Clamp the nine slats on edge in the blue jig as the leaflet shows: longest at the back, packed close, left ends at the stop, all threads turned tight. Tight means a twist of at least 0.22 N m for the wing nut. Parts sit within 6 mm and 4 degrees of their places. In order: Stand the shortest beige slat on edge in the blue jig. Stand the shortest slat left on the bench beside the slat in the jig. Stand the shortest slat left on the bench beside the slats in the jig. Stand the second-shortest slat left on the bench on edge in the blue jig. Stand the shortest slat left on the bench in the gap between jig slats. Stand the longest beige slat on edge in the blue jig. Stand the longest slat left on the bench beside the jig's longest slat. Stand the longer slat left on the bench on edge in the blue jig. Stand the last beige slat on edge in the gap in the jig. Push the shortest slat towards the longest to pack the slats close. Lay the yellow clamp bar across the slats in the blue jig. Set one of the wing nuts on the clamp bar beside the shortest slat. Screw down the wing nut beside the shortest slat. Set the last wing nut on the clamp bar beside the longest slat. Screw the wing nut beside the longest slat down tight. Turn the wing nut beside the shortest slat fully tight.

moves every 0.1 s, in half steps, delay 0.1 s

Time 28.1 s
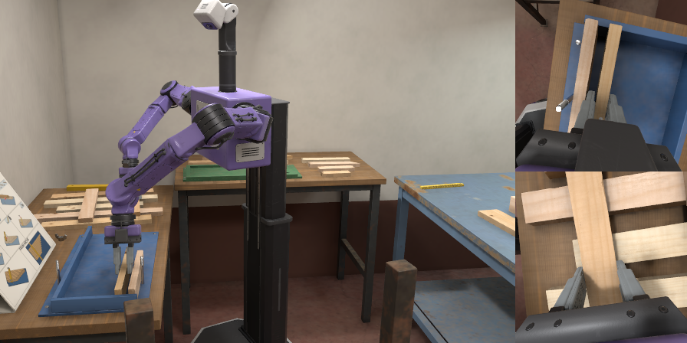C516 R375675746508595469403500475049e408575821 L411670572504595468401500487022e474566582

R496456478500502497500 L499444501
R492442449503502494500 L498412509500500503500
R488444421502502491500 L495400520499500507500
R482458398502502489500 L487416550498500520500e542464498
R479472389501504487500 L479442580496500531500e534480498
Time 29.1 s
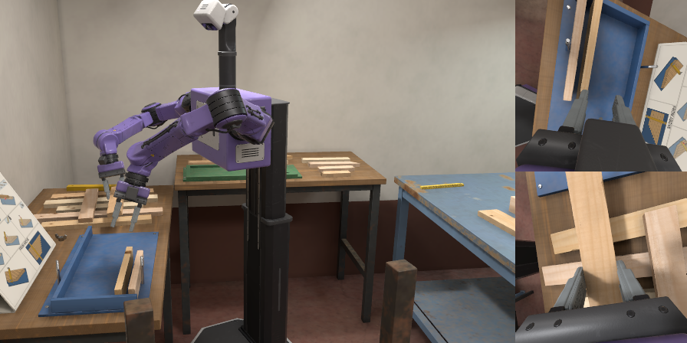C516 R369662712521594472403515479049e390596804 L404646596475590464406469488042e482555582

R482478386502504486500 L464478611496500543500
R484474386502504483500 L459478611496500543500
R489470387503504481500 L456480611495500544500e411502541
R496462388502506480500 L453478611495500544500e402506554
R504456391503506479500 L450478609494500543500
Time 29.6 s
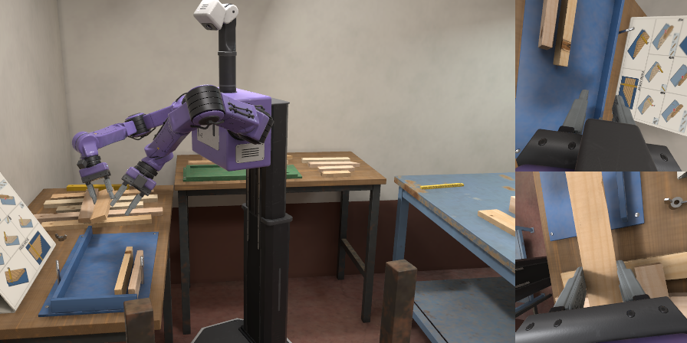C516 R365655683534591474406530483049e377604778 L395641624445573460423436490042e468554588

R518446397503506476500e485500395 L446478607495502541500
R529440408502506474500 L446480605495502541500
R530446428502506477500 L455482589496502534500
R524460446502504483500 L467486567497500527500
R514476470 L482492538
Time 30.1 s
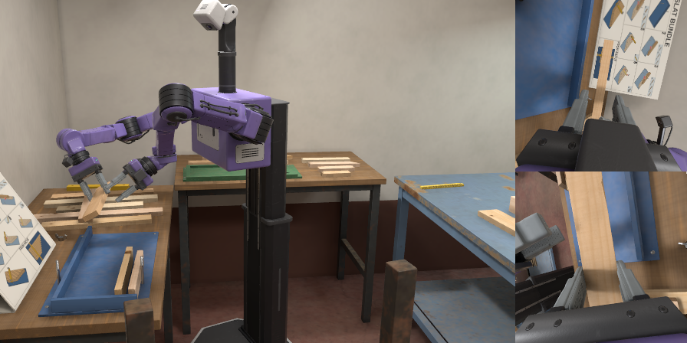C516 R369645663548584474412546488049e374603755 L384637645426553458445417493042e445555607

hold
hold
hold
hold
L484508491
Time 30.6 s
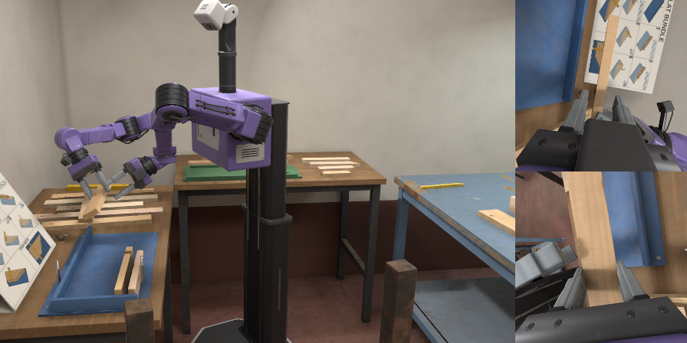C516 R371642659551582475414550489049e374602751 L382636650423548457450414493042e442555612

R501500501499502499500 L471518482500500500488
L466522478
R500500500 L471520482
L482512490501500501500
hold
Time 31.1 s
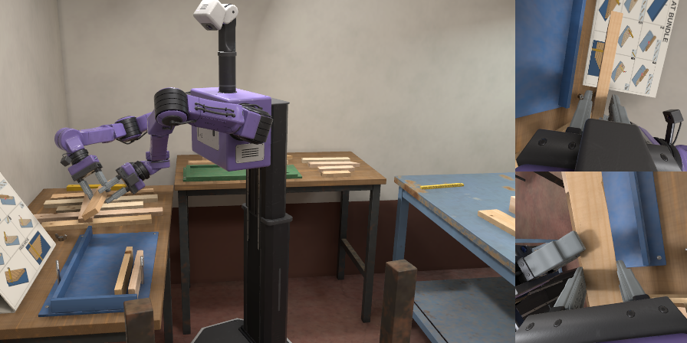C516 R371642659551582474414550489049e374602751 L376639647423548457450414493030e441559611

hold
L500498500500500500479
hold
hold
hold
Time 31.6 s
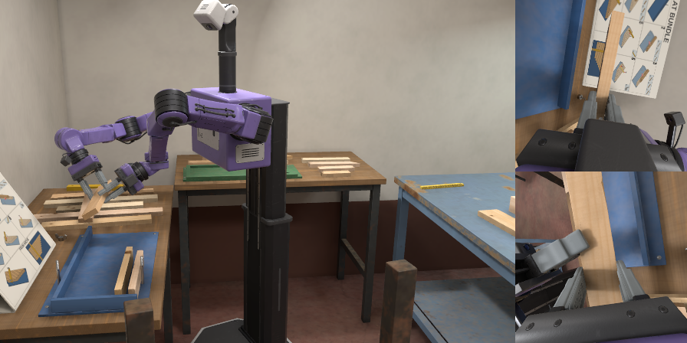C516 R371642659551582474414550489049e374602751 L375640646423548457450414493017e441559610

hold
hold
R500500500500500500513
hold
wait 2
R492486509499500501504
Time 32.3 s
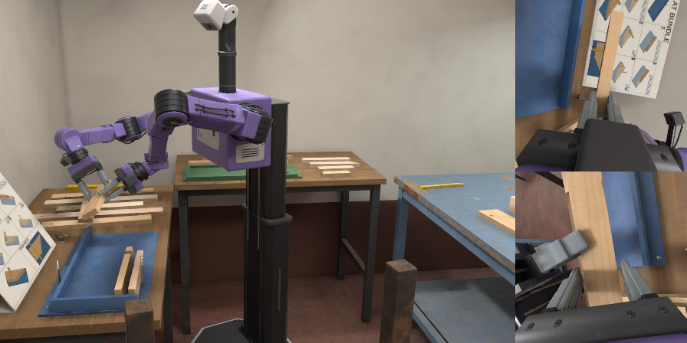C516 R371642659551582474414550489062e374602751 L375640646423548457450414493017e441559610

R474462523
R457450547499498504500 L506504487500500494500
R450454573499498507500 L515510462502500483500
R454476596499498510500 L528516433504500471500
R460498607499498513500 L537518412505500464500
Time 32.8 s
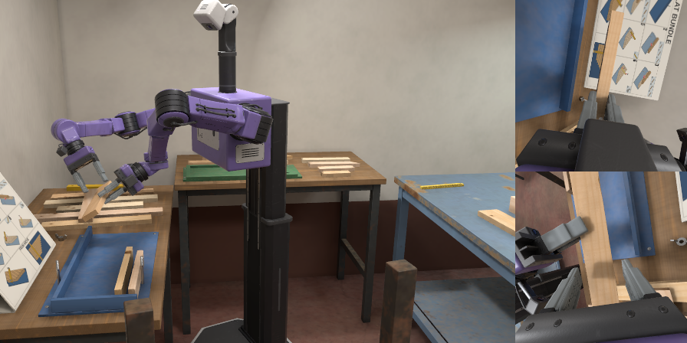C516 R366635665550583473413548488066e372597757 L376640645424549457448415493017e443559608

R463514609498496514500 L542522400505500459500
R463526609498496517500e520498594 L543524396506500454500
R460534610498496520500e527500592 L543522396506500454500e579498439
R459538608495494523500e531496590 L542522397506500454500
R457540607495494523500e534492585 L543520396505500456500
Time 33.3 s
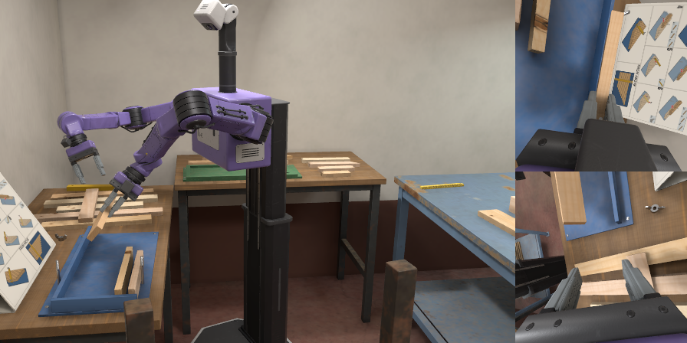C516 R356636689540587472408538486066e375596779 L384645624443572460425435490017e460558591

R457540604497494524500e538490580 L543520396506500457500
R456540606497496524500 L544518397508500456500
R456540606495496523500 L544518397506498454500
R454538604495496520500 L544518397505500456500
R454538604497496519500 L544518397505500456500
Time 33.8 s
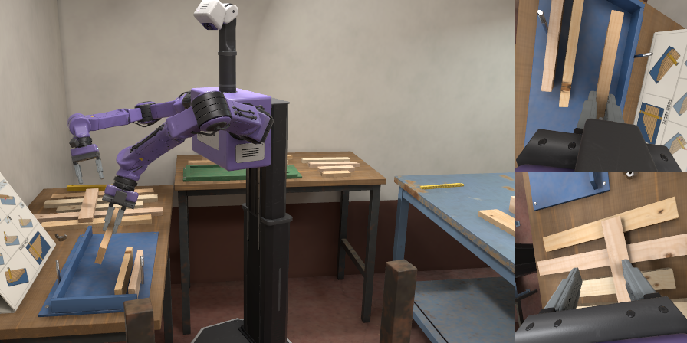C516 R345647716522593470403517480066e384593798 L395651597476590465405470488017e472557584

R456540603495496517500 L541514407504500460500
R460546598495496517500 L533510425504500466500
R466550580497498516500 L522506452502500477500
R478552551 L510502477
R488542525500500506500
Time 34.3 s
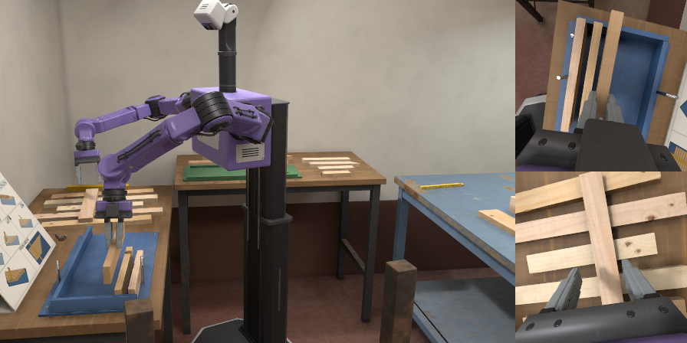C516 R335657738510594467403502477066e393589809 L403654578503595468401499487017e472558584

L501500499
hold
R501500499
hold
hold
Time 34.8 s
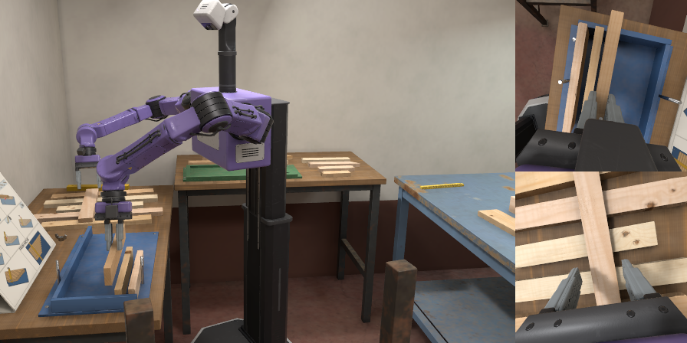C516 R333662741508594467403500477066e393589809 L404654577504595468401500487017e472558584

hold
R501508496 L500532500
R501518493 L501562499
R501528490 L501566499
R502532489 L503542500500500500500
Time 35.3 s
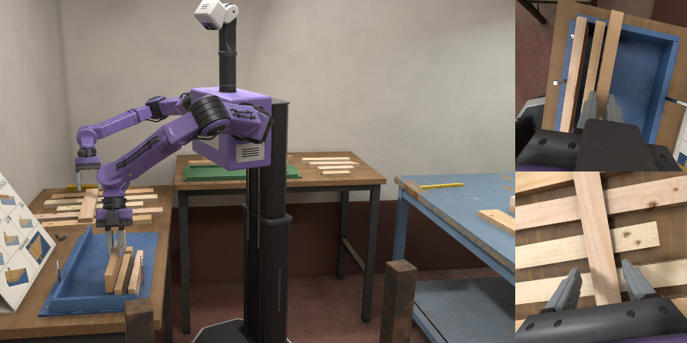C516 R334663741508594467403500477066e393590809 L404659577504595468401500487017e470560584

R504534487e497522492 L520518502
R505534488 L537504507
R504532490 L538498505
R504528490
R502524491 L494500497
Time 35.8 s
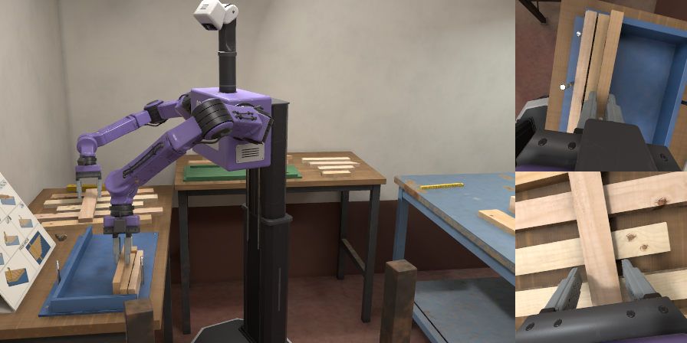C516 R334672738508594467403500477066e392594807 L409665578504595468401500487017e473562583

R501518493 L470502494
R500510497 L469510493
R500504500 L485518492
L498522493
L504520493
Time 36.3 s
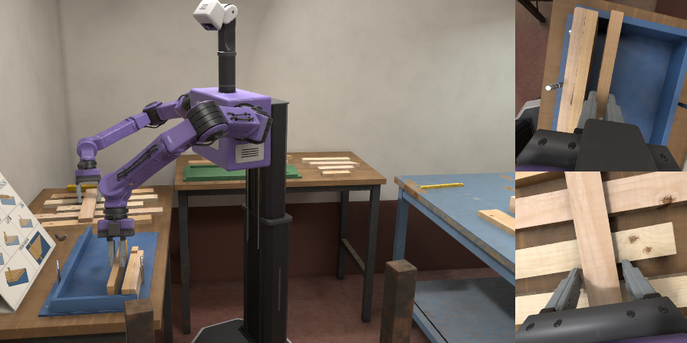C516 R334675737508594467403500477066e391596806 L405667576505595468401501487017e469564584

L503516494
hold
hold
hold
hold
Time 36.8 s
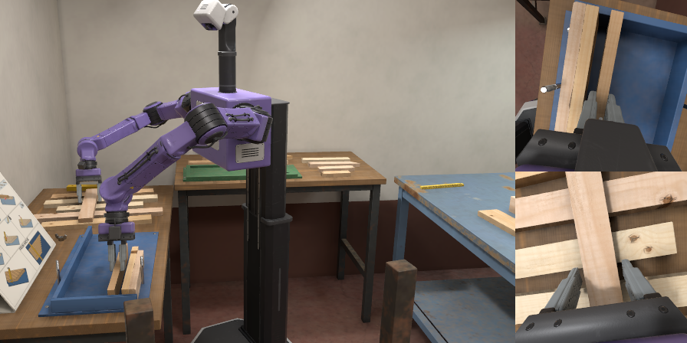C516 R334675737508594467403500477066e391596806 L405669576505594467401500487017e468566584

R501500499500500500474 L503502494500500500510
L501504493500500500505
hold
hold
hold
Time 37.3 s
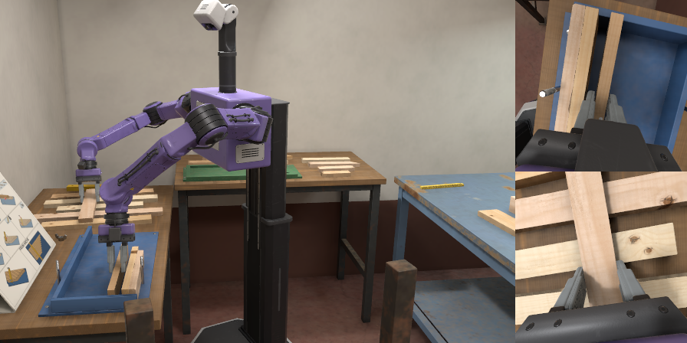C516 R335675737508594467403500477049e391596806 L406670575505594467401500487022e468566584

hold
hold
R502474491 L500472500
R509450478500500497500 L500444503
R522434449501502493500 L500412508500500503500
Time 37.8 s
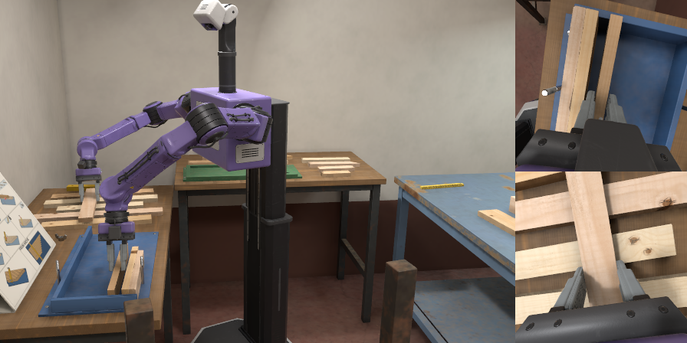C516 R335673736508594467403500477049e391595806 L405667575504594467401500487022e469565584

R534438420501502487500 L500400521499500507500
R543452396503502484500 L493414550498500520500e542460495
R545466387503502481500 L484442580496500531500e535476494
R548472384503504481500 L479464600495500538500
R548472384502504480500e462528428 L477474606495500541520
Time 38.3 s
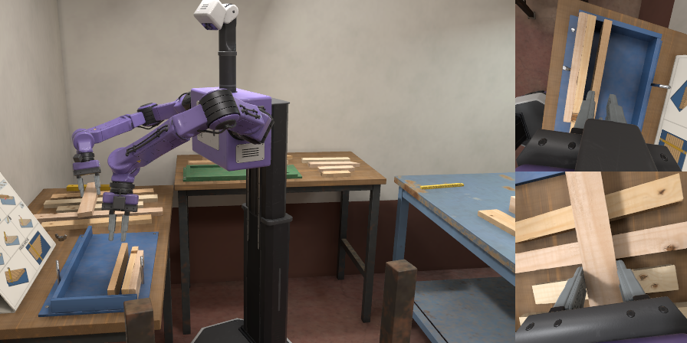C516 R343661716518594469403512479049e386596799 L404649586491593466402486487022e477556583

R550470386503504479500e464526421 L477476609495500541500
R550468386503504476500e465522414 L478478607495500541500
R548464387503504476500e469514412 L476478607496500543500
R550462388503504476500e473510408 L471480606496500543500
R553458391502504477500e477508406 L466478606496502543500
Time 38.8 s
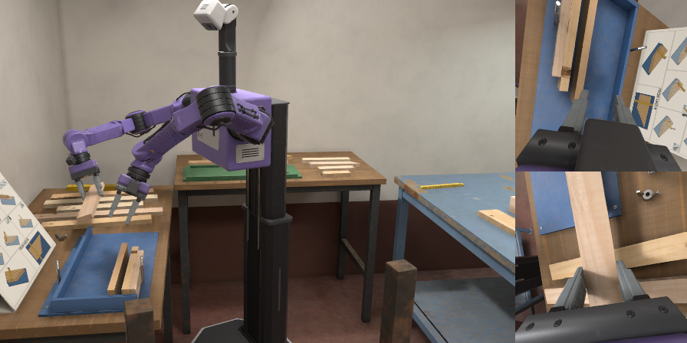C516 R353655692532590471405528483049e377601780 L399644608464585462411457488042e475554585

R554456393503504479500 L464478605494502543500
R559454397502504480500 L461478605495500544500
R559454399502504480500 L456476606495500544500
R551462417500504482500 L453478606496500543500
R537472439501504487500 L453480600496502540500
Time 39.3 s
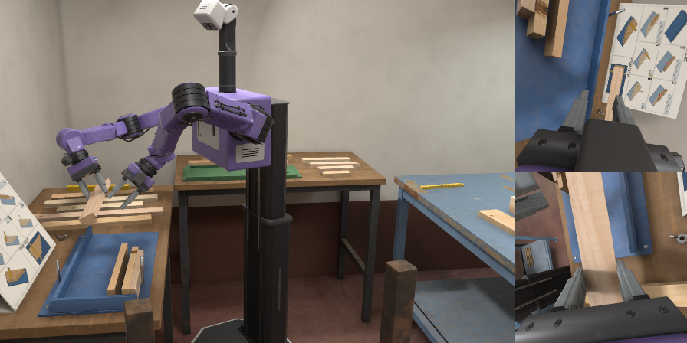C516 R367644665548584473412546487049e373601759 L389639635435564458433426491042e457553596

R520484466498502493500 L459484584496502534500
R509490487 L469486564496500526500
L485492538498500514500
R501498499500500500500
hold
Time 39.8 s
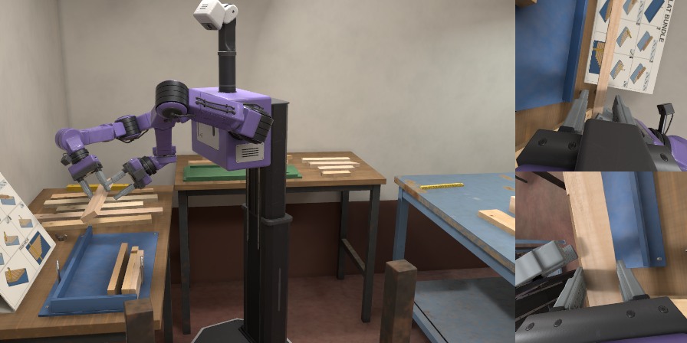C516 R371642659551581472414550488049e373601752 L381636650424548457450414493042e442554613

hold
hold
L484508491e500514492
L471516484499500501488e498522487
L465522479
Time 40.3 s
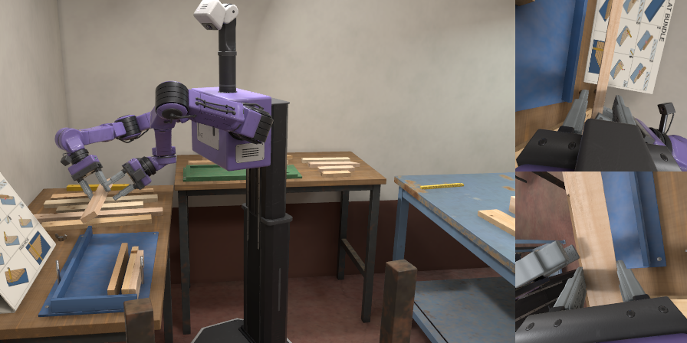C516 R371642659551582472414550488049e373601752 L380636649423548457450414493040e442554613

R500500500 L472520480
L482512487
hold
hold
L500498500500500500479
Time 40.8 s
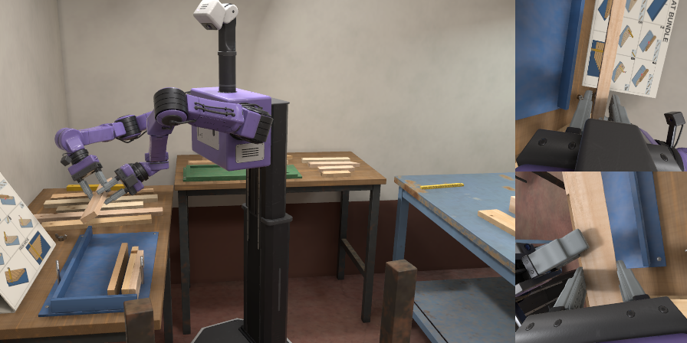C516 R371642659551582472414550489049e373601752 L375640646423547457451413494030e441559611

hold
hold
hold
hold
hold
hold
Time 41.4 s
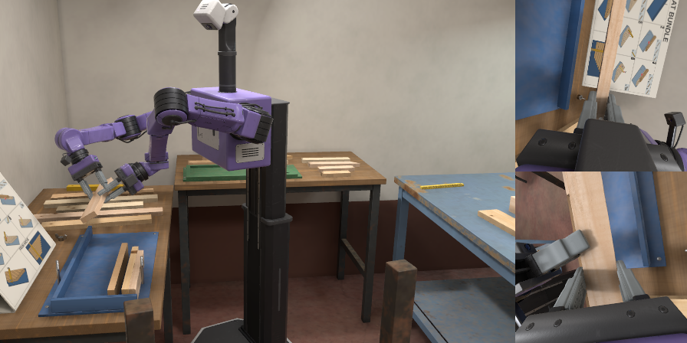C516 R371642659551581472414550489049e373601752 L375640646423547457450413494017e441559611

hold
R500500500500500500513
hold
hold
hold
R491486510501504501504
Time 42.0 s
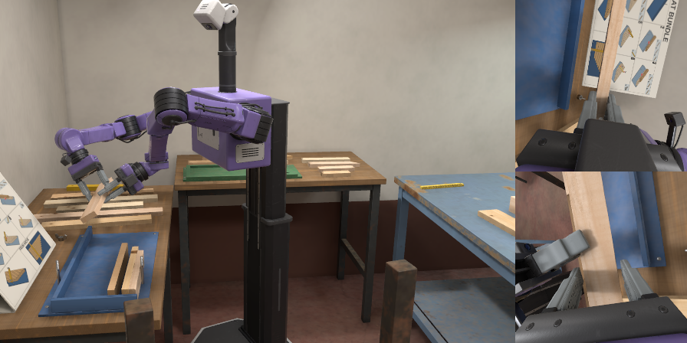C516 R371642659551581472414550489062e373601752 L375640646423547457450413494017e441559611

R472460528500510503500
R459446549499520507500 L505502488500500494500
R457450566499530510500e500492581 L514508467502500483500
R464468573501538514500 L521514441504500471500
R472484569502542515500 L529520421505500462500
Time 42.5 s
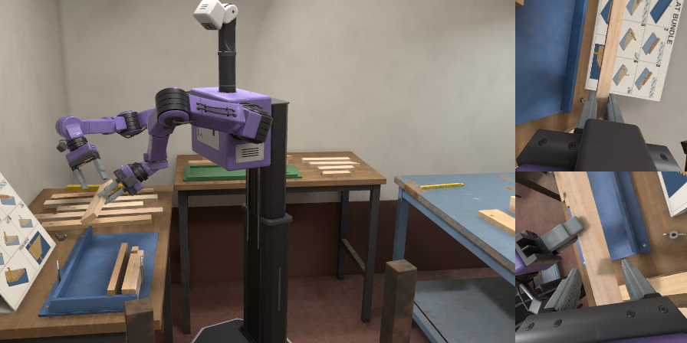C516 R365634666544583467411546498066e373598762 L376640644425551457447416494017e443558608

R479496568504542514500 L534524409506500457500
R484504569505542513500 L536524406506500457500
R484510574505542513500 L535522408506498457500
R486514579505542513500 L534520409508498456500
R489522584506540514500 L535520408506498454500
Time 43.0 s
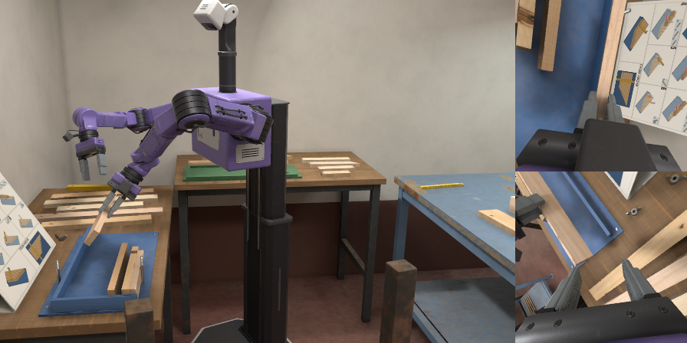C516 R359633683521588457411536530066e378599783 L383646624446574460422438490017e458557593

R492532590506540514500 L536520406506500454500
R496542594509542514500 L536520406505500456500
R500548595511542512500 L536518406505500456500
R503550592510542509500 L537518409505500456500e516508488
R506550583510542509500 L537516409506500454500
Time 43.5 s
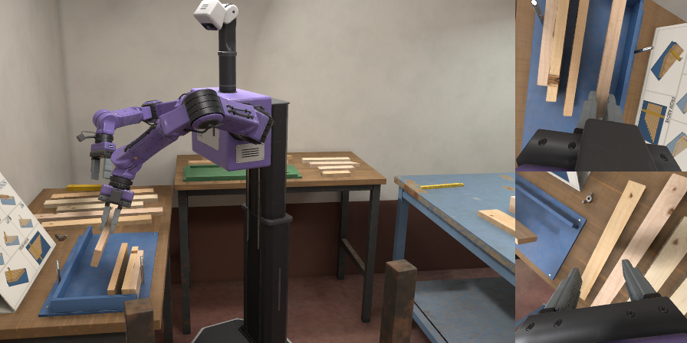C516 R357642706494592461425522563066e389593804 L392651600479591464404473488017e467556588

R505548575510542509500 L534516418507498460500
R508544566513542509500 L526512432504500469500
R510544563515542508500 L518506457502500480500
R510542560515542508500 L509502478499500489500
R510546560513542506500
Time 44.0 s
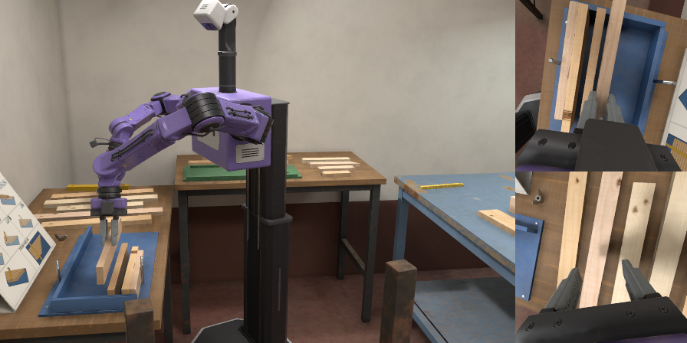C516 R359653722477594474450511586066e398586814 L398654584503595468401499487017e467558587

R506550559513542506500
R503554551513536504500
R498556536510528504500
R497546521507518501500
R496526510
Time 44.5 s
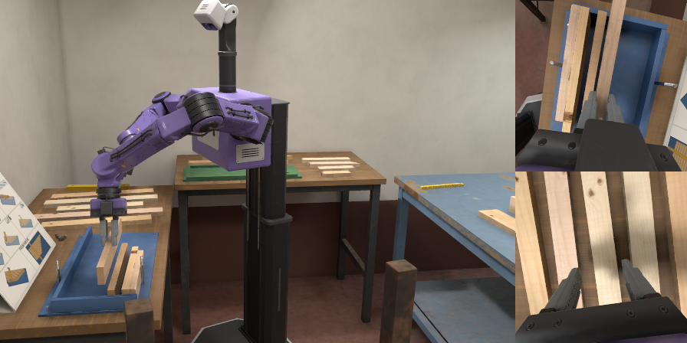C516 R360663733468594490474502597066e400586815 L398654584504594468401500487017e466558587

hold
hold
hold
R499508499 L501532499
R494518497 L501562499
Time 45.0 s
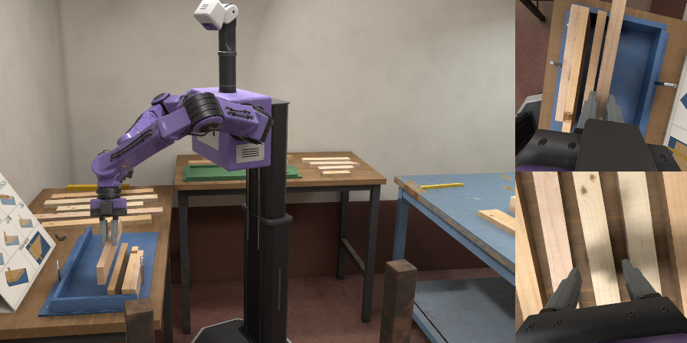C516 R359667734468594493478500598066e399588814 L398654584504594468401500487017e466558587

R490528499 L501566499
R489532498 L501542501
R489534498 L519516503
R489534498 L537504507
R490532499 L538498505
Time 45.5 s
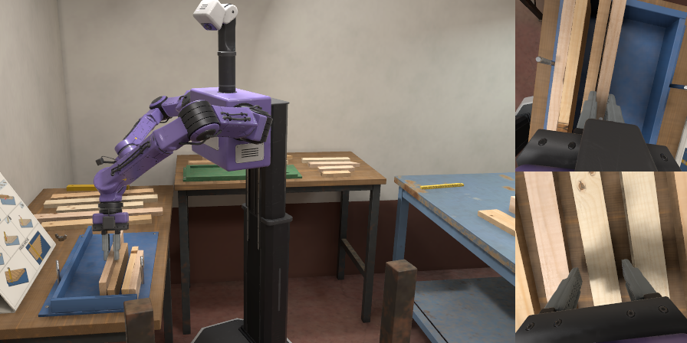C516 R357673733468595493478500598066e397591813 L399665584504594468401500487017e464564587

R491528498
R491522498 L481500497
R491518498 L447500493
L427500491
L430500491
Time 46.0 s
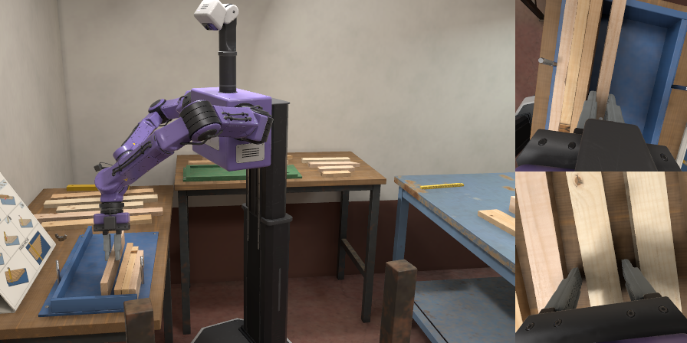C516 R355679733468594493478500598066e396594811 L398665583505595468401500487017e464564587

L454508491
L483516492
L498520493
L503520494
L501514496
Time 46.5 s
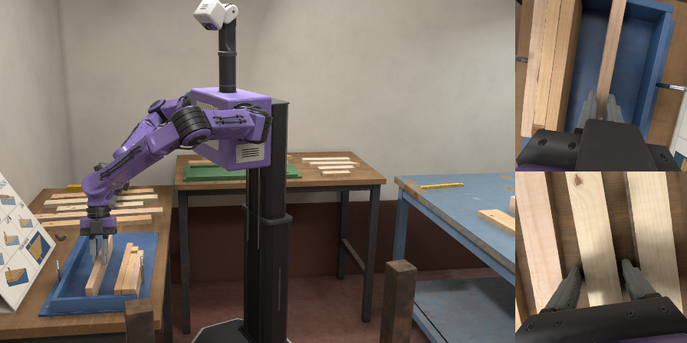C516 R355679733468594493478500598066e396595811 L391668582504595468401500487017e457568590

L501510496
hold
R501500499
R501500499500500500474 L503502494500500500510
L501502496500500500505
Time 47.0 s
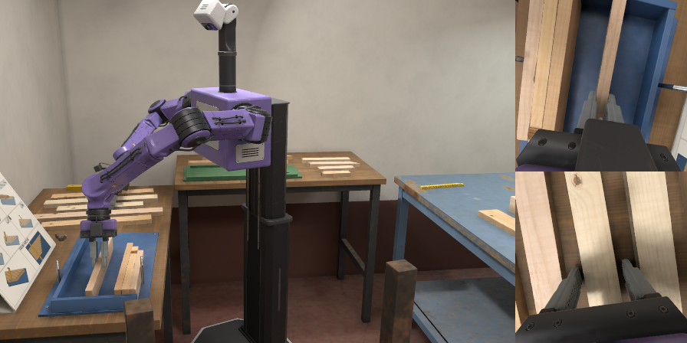C516 R355679733468594493478500598066e396595811 L391670582504594468401500487017e457570591

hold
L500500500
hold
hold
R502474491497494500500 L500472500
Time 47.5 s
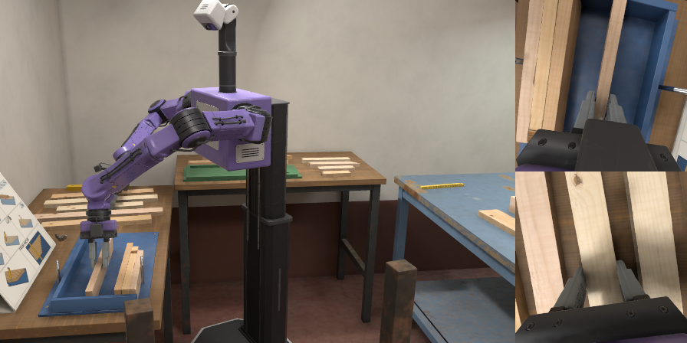C516 R355679733468594493478500598049e396595811 L391670581504594468401500487022e457570590

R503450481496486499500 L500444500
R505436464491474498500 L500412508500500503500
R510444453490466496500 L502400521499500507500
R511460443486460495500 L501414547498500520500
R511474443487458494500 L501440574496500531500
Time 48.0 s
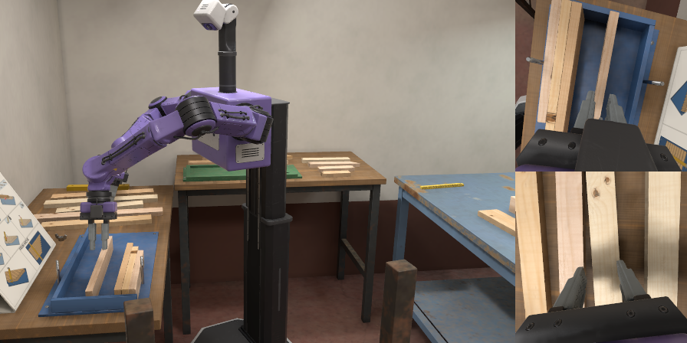C516 R356670727471594484464505593051e396591812 L391656582502594467401498487022e461561589

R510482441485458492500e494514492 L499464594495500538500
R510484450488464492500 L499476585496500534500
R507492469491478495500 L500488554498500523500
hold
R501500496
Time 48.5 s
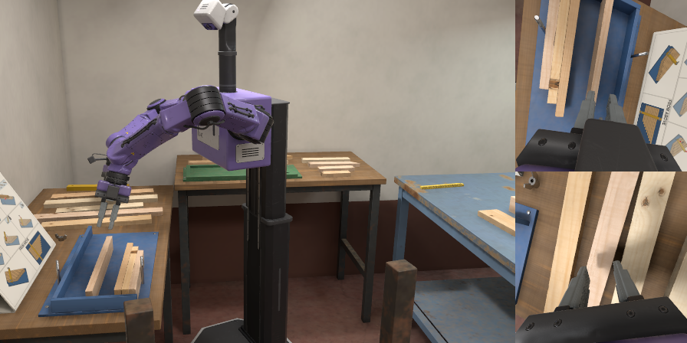C516 R358665716483593468439515578040e395593810 L391647600478591464405473488022e468554588

hold
hold
R500500503500502500517
R501498511503510503500
R501498523506520505500
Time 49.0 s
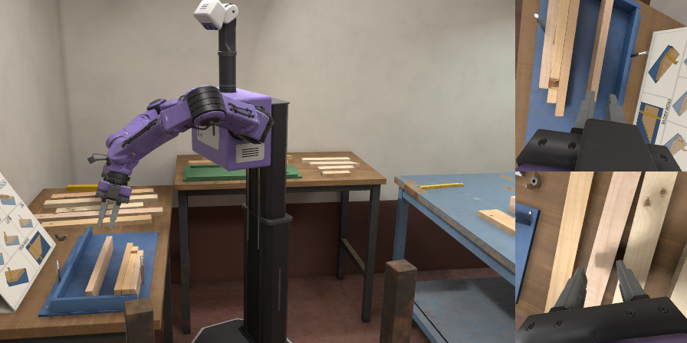C516 R358665716483593468440516578057e395593810 L391647600478591464405472488022e468554588

R505498534510532507500
R506498544515538508500
R511490553515540508500
R513486557515540508500
R508500548512532505500
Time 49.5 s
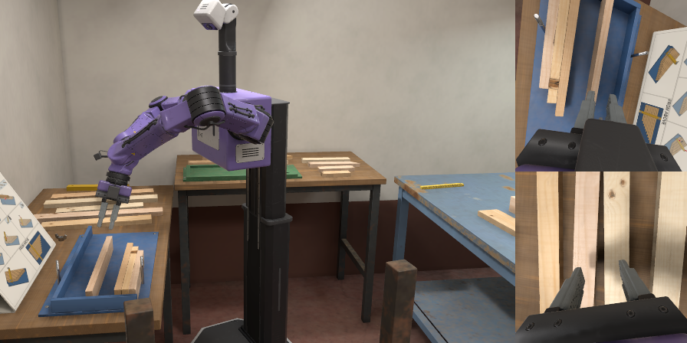C516 R359665723472594481459507591057e397591812 L391647600478591465405472488022e468554588

R502518531509522502500
R498520514506510500500
hold
R499502501
hold
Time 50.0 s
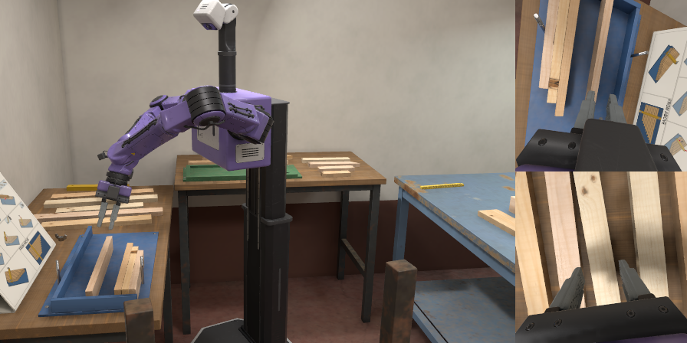C516 R360666730468594491474500597057e397590813 L391647600478591465405472488022e468554588

hold
R494518497
R487536496
R483550495
R481552497
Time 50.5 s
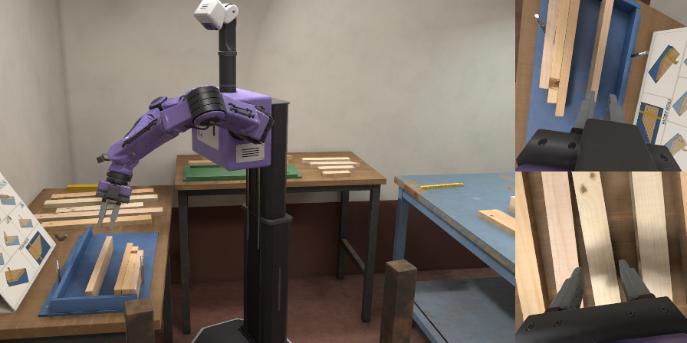C516 R359670730468594492474500597057e397591812 L391647600478591464405472488022e468554588

R484548497
R489538498
R494522497
hold
hold
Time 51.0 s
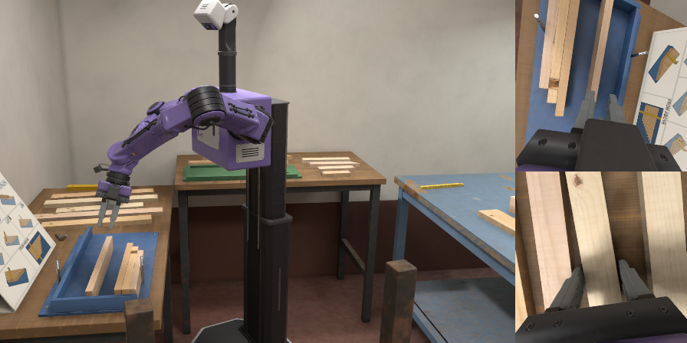C516 R356679729468594492474500597057e395596809 L391647600478591465405472488022e468554588

R500500500500500500483
hold
hold
hold
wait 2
R501472493497496500500 L500490521499500510520
